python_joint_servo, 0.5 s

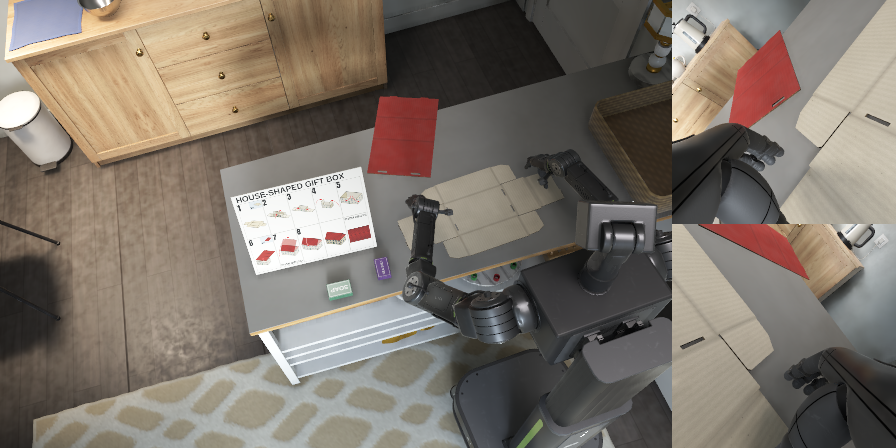R joints 31 21 -23 65 25 -54 1, 625 -258 797, -2 -6 -100, 99 16 -3, 81, tips 13 -10 103, 18 89 104, 4 90 106, -11 90 102, -23 88 86. L joints 38 20 -44 65 23 -53 21, 630 163 797, -2 7 -100, -98 17 3, 81, tips 13 11 103, 18 -89 104, 3 -89 105, -11 -90 102, -23 -86 87. Torso joints 774. Base. Camera -323 552 2518, 51 -6 -86, -30 -95 -12
right.servo_j([0.545, 0.370, -0.397, 1.137, 0.437, -0.946, 0.016])
right.gripper.move(0.081)
right.move_thumb(0.013, -0.010, 0.103)
right.move_index(0.018, 0.089, 0.104)
right.move_middle(0.004, 0.090, 0.106)
right.move_ring(-0.011, 0.090, 0.102)
right.move_little(-0.023, 0.088, 0.086)
left.servo_j([0.669, 0.341, -0.762, 1.132, 0.396, -0.931, 0.369])
left.gripper.move(0.081)
left.move_thumb(0.013, 0.011, 0.103)
left.move_index(0.018, -0.089, 0.104)
left.move_middle(0.003, -0.089, 0.105)
left.move_ring(-0.011, -0.090, 0.102)
left.move_little(-0.023, -0.086, 0.087)
torso.move(0.774)
base.move(0.000, 0.000, 0.000)

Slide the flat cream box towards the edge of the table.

right.servo_j([0.598, 0.324, -0.420, 1.068, 0.405, -0.938, 0.020])
right.gripper.move(0.080)
right.move_index(0.018, 0.089, 0.105)
right.move_little(-0.023, 0.087, 0.086)
left.servo_j([0.712, 0.280, -0.773, 1.053, 0.379, -0.925, 0.365])
left.move_ring(-0.010, -0.089, 0.102)
left.move_little(-0.023, -0.087, 0.086)
